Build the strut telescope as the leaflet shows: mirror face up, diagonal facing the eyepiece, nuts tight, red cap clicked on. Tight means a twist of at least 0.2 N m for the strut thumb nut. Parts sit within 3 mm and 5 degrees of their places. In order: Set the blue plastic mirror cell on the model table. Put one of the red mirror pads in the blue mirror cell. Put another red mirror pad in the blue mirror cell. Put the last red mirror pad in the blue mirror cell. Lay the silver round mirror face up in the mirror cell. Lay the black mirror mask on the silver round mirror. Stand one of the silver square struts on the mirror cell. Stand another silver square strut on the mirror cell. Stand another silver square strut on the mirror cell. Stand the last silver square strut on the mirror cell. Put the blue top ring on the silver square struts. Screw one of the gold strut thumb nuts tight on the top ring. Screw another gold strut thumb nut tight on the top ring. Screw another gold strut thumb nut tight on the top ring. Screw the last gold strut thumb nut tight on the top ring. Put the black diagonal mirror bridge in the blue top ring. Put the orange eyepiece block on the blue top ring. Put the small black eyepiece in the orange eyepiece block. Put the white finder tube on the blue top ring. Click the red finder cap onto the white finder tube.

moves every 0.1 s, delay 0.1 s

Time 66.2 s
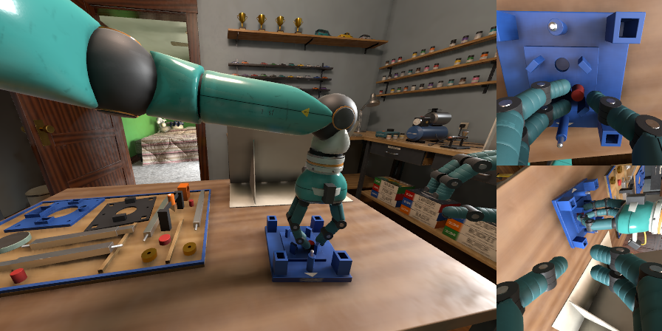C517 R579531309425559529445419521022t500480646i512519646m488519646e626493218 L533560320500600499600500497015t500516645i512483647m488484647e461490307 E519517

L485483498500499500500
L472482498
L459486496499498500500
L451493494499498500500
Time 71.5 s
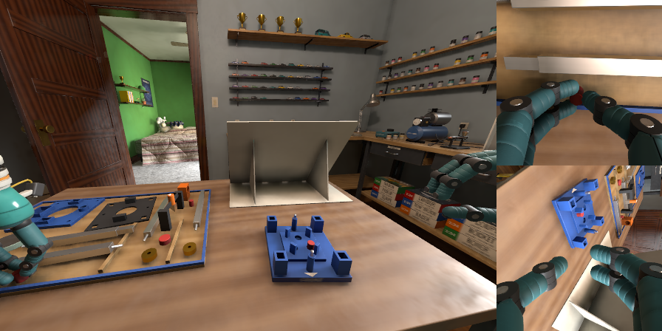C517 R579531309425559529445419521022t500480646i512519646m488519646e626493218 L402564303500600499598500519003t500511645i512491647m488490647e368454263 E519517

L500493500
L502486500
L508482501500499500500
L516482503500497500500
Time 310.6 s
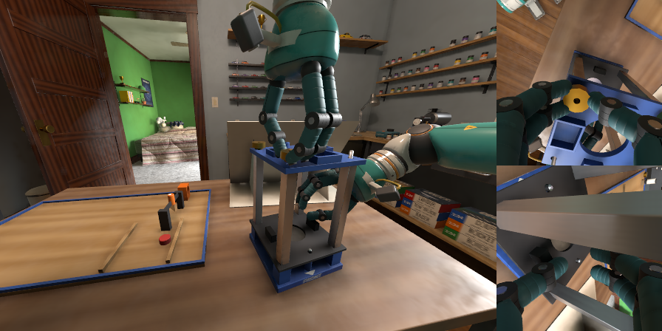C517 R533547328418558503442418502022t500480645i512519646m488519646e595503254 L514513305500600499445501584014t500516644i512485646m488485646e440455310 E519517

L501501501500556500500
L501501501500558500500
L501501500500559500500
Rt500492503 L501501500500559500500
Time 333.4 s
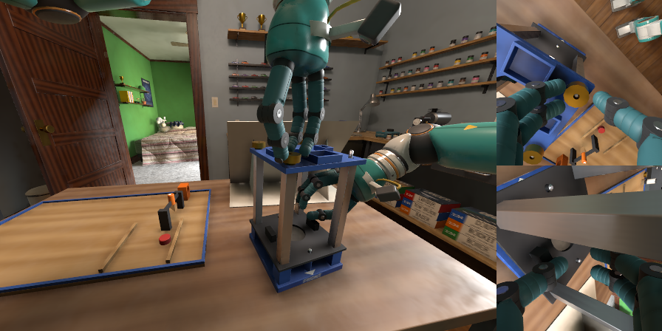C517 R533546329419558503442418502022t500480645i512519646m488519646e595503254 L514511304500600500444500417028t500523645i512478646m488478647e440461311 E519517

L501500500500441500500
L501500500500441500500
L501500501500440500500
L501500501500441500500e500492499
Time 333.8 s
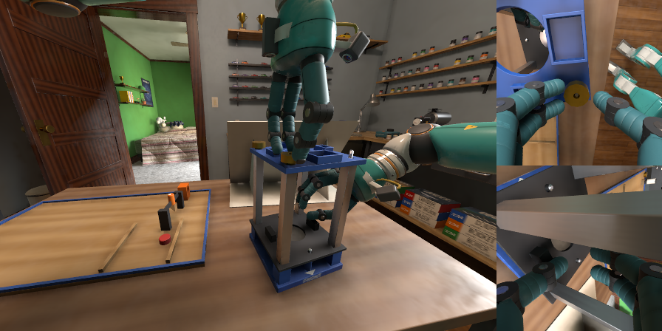C517 R533546328419558503442418502022t500480645i512519646m488519646e595503254 L514511304499600499529500404028t500523645i512478646m488478647e441459311 E519517

L501500501500440500500
L501500502500440500500
L501500502500440500500
L501500502500441500500
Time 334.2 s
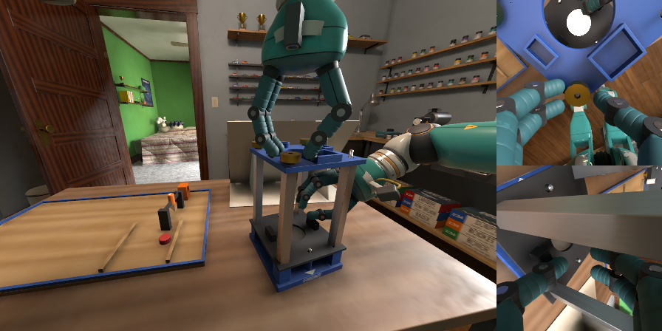C517 R531546327419558504442418503022t500480645i512519646m488519646e593503251 L513511303499600499592500461028t500523645i512478646m488478647e439456310 E519517

L500500502500441500500
L500500502500440500500e498491498
L500500501501440500500
L499500501500441500500
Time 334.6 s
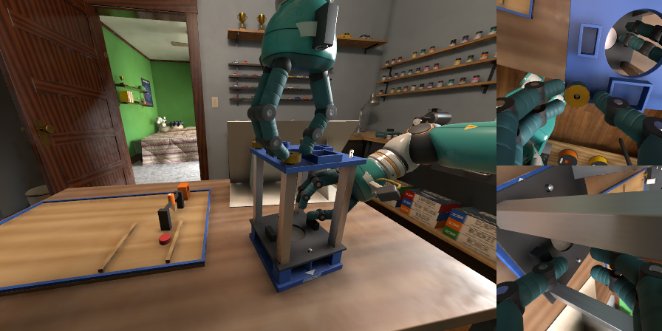C517 R531546327419558504442418503022t500480645i512519646m488519646e593503251 L513511304500600499588500547028t500523645i512478646m488478647e439453310 E519517

L499501501500440500500
L499501501500440500500
L499504500500441500500e499492498
Rt500493502 L499508500500440500500e499493498
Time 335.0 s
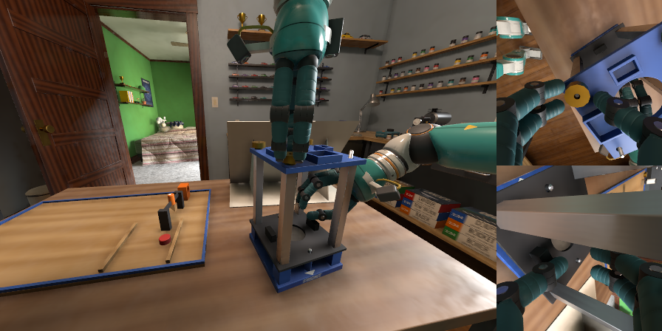C517 R533546328418558503442418502022t500480645i512519646m488519646e595503254 L514511305500600499517501598028t500523645i512478646m488478647e440451309 E519517

L499506501500440500500e500493498
L499502500500445500500t500496500i500504500m500504500
L499500500500465500500i500505500m500505500
Lt500496500m500501500
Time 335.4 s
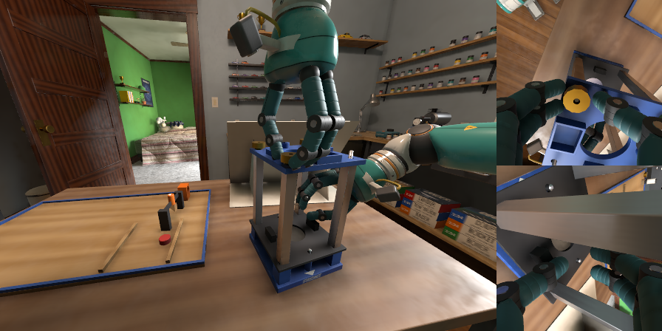C517 R533547328419558503442418502021t500481645i512519646m488519646e595503254 L514513305500600500440500580026t500521645i512479646m488477647e440448308 E519517

Lt500496500i500505500
Lt500496500i500505500
Rt500492502 Lt500496500i500501500
Lt500490496i500508497m500512496
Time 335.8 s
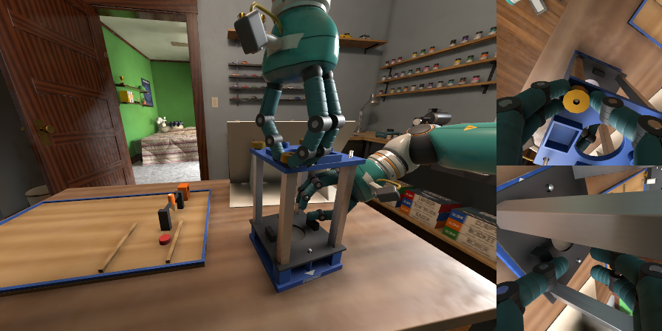C517 R533547329419558503442418502021t500481645i512519646m488519646e595503254 L514513305500600500436500577021t500518646i512483647m488476648e440447308 E519517

Lt500479489i500517492m500522492
Lt500471483i500526488m500529488
Li500524489
Li500524489m500530488
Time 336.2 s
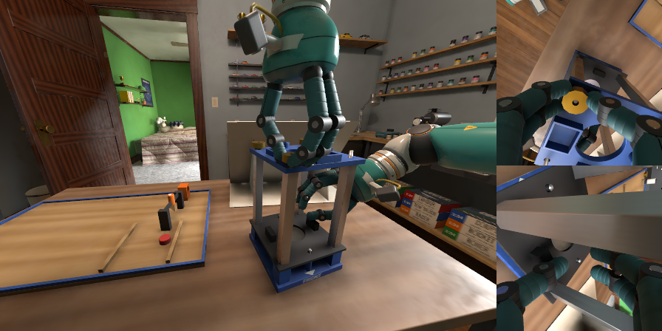C517 R533547329419558503442418502021t500480645i512519646m488519646e595503254 L514514305500600499436501577017t500515644i512484646m488477647e440447308 E519517

L500500501500499500500t500473485
hold
hold
L501500502501522501500
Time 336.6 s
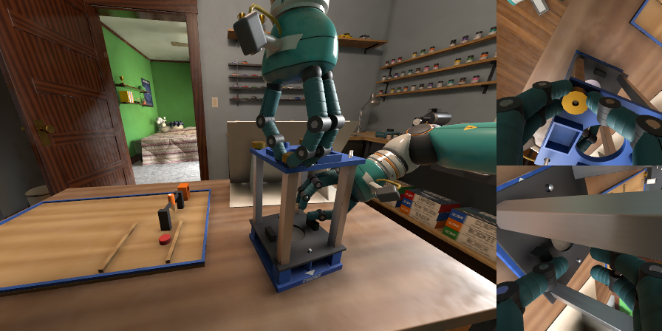C517 R533547329419558503442418502022t500480645i512519646m488519646e595503254 L514514305501600499436501577017t500514644i512485646m488477647e439448308 E519517

L501500502501545501500
L502500501500553500500
L502500500500553500500m500524489
L502500500501554500500
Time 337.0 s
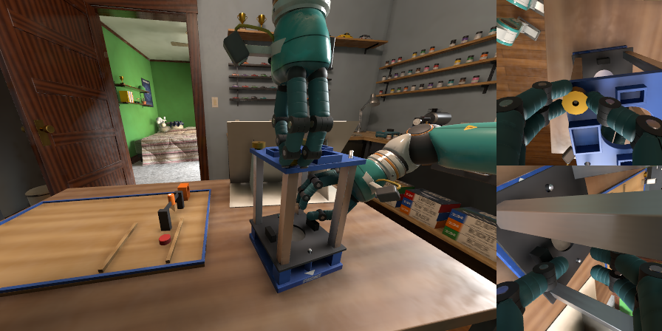C517 R533547328419558503442418502021t500480645i512519646m488519646e595503254 L514514305500600498494502600015t500515644i512485646m488481647e440450309 E519517

L501500500501554500500
L501500499500555500500
L501500499500555500500e501503501
L501500499500555500500t500475487i500521491m500521491
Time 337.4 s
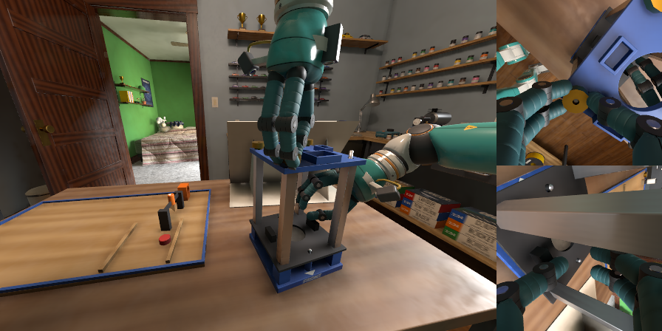C517 R533547328419558503442418502021t500480645i512519646m488519646e595503254 L515514305500600499568501574015t500515644i512484646m488481647e440454310 E519517

L499500500501555500500t500473485i500525489m500522490
L499501501501555500500m500519491
L500500501500556500500t500473485i500533485m500510496
Rt500492502 L501501501500555500500i500536483m500508497
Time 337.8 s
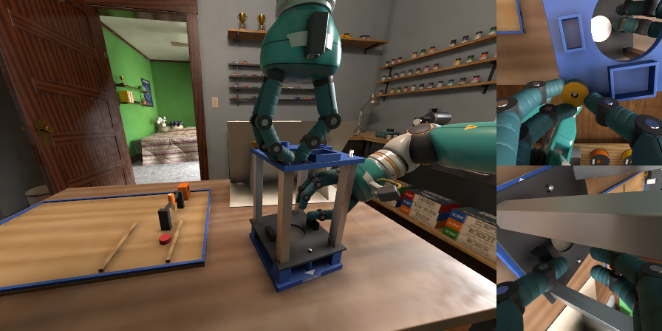C517 R531546327419558505442419503022t500480645i512519646m488519646e593503251 L513513302500600499600500500010t500512643i512477648m488493642e439455310 E519517

L501502502500556499500t500477487i500537483m500500501
L502503503500556498500t500482490i500541481m500508497
L503505504500548498500t500484490i500528488m500510495e498504501
L503502501500513499500t500490494i500514494m500512494
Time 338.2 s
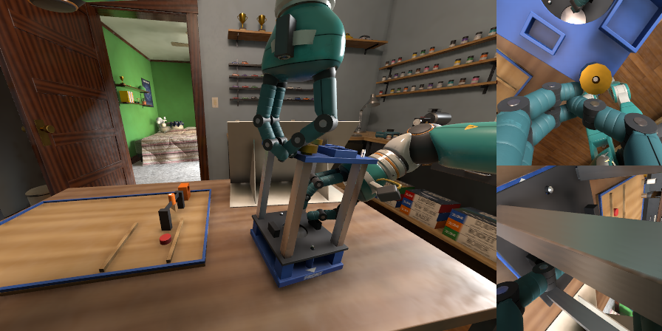C517 R533546327419558504442419503021t500481645i512519646m488519646e594503251 L514513303499600499569500428000t500497636i512496641m488495642e441458310 E519517

L503500500500474499500t500488494i500515494m500513494
L503501501500455500500
L502501502500454500500t500488493i500516493
L502502503500470500500t500487492i500517492m500514494
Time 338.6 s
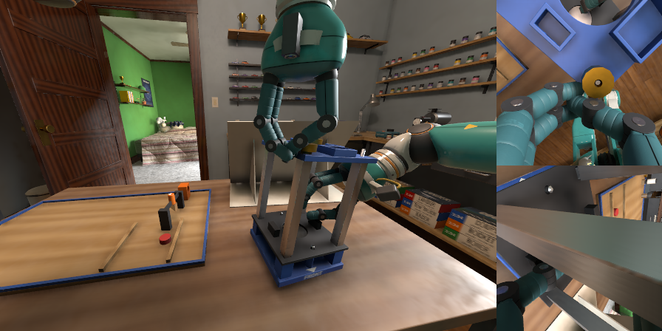C516 R532545327419558505442419503021t500481645i512519646m488519646e593502252 L513512303499600499589500455000t500497638i512497643m488497642e440456311 E519517

Lt500509508i500492504m500496505
Lm500497505
R501501501500500500500 L501501501500500500500m500499503
Lt500502501i500506498m500505498
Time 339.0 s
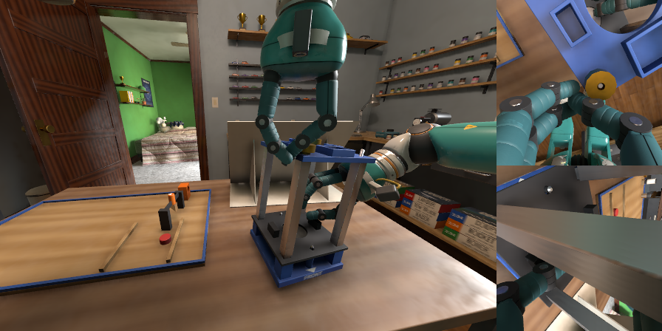C516 R532545327419558505442419503022t500480645i512519646m488519646e593502252 L513511303500600499596500471000t500498641i512491646m488493647e440455311 E519517

Lt500489493i500518493m500514492
Lt500480485i500526487m500522487
Lt500481485
L501501502t500484487i500520489m500518490
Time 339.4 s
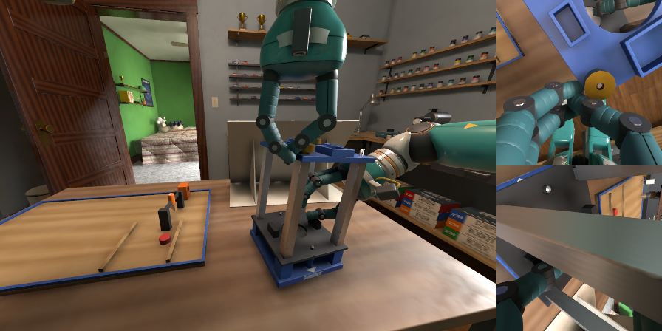C517 R531545327419558505442418503023t500479646i512519646m488519646e593503251 L513513302500600499596500470000t500497640i512496645m488498645e439456310 E519517

Rt500494501 L500501502t500489492i500515493m500512494
Rt500495501 L498501501t500495496i500510495m500507496
L497501500t500501499i500504498m500502499
Rt500496501 L497501500t500506502i500499500m500497501
L498501500t500508503i500497501m500496502
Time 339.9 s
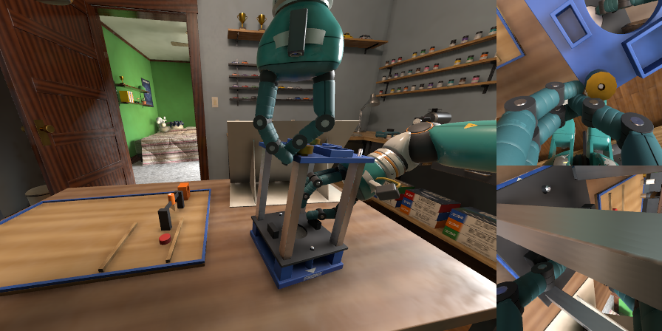C517 R531545327418558505442418503023t500479646i512519646m488519646e593503251 L512513302499600499596500471000t500498640i512496645m488497645e438456310 E519517

L498501500m500496502
Rt500496501 L497501500
Rt500497501 L497501499i500499501
L497501499t500503501i500501500m500500499
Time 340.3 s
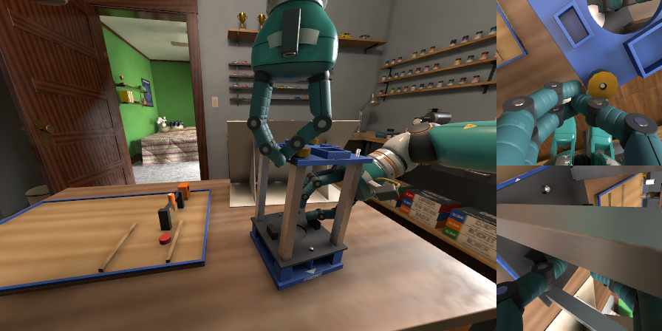C517 R531546327418558505442418503023t500479646i512519646m488519646e593503251 L510513301499600499596500470000t500501640i512495646m488495646e436456310 E519517

L497501499t500492495i500510495m500510495
L497500499t500482487i500519489m500518489
Rt500497501 L496500499t500484489i500516491m500516491
L495500499t500484490i500516491m500516491
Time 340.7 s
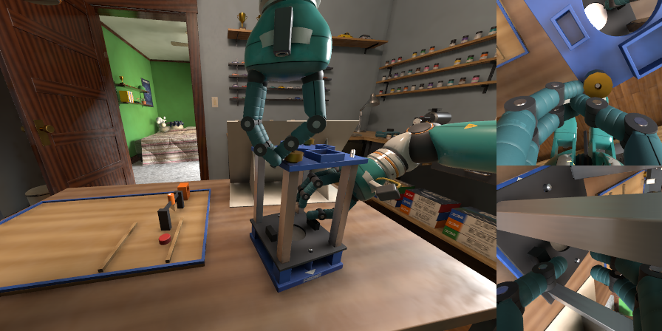C517 R531546327419558505442418503023t500479646i512519646m488519646e593503251 L508513301500600499596500471000t500499639i512497645m488497645e434456310 E519517

L495500498t500482488i500518490m500517490
L495500498t500482489m500518490
Rt500497500 L495499498
L496496499
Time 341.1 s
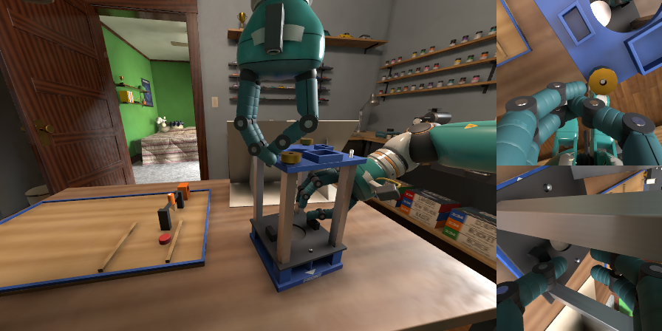C517 R531546327419558505442418503022t500479646i512519646m488519646e593503251 L506513300500600499596500471000t500497639i512498644m488498644e432456310 E519517

R500501500t500497500 L496492499t500482488i500518490m500518490
L498488499t500486491i500515492m500515492
Rt500498501 L499485500t500491495i500510495m500510495
L500489500t500497498i500505498m500506498
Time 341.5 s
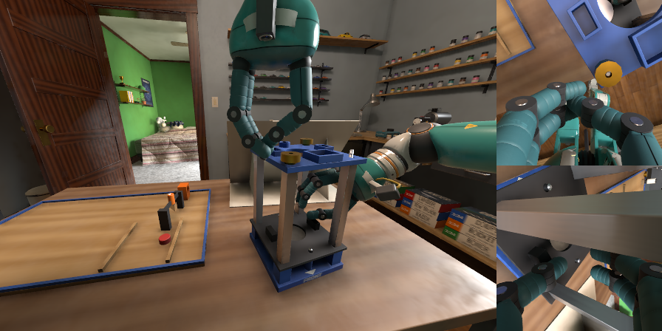C517 R531546327419558505442419503023t500479645i512519646m488519646e593503251 L504509299500600499596500471000t500497639i512498644m488498644e431454310 E519517

Lt500502501i500501500m500501500
Lt500508504i500496502m500496502
Lt500507503
L500500501500499500500
